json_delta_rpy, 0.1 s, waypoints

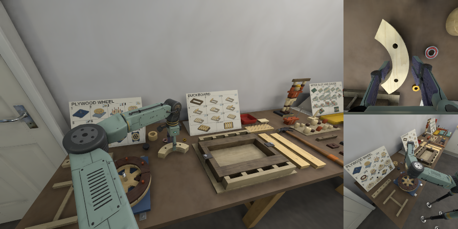R 744 -133 44, -1 0 -100, 100 8 -1, 55. Base. Camera 245 -19 535, 85 -19 -49, -21 -98 0

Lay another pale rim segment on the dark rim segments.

{"arm": {"position": {"x": 0.1, "y": -0.3, "z": 0.8}, "rotation": {"roll": 0.0, "pitch": 0.0, "yaw": -0.3}, "grip": 0.25}, "base": {"forward": 0.0, "left": -0.4, "turn_left": 0.0}}
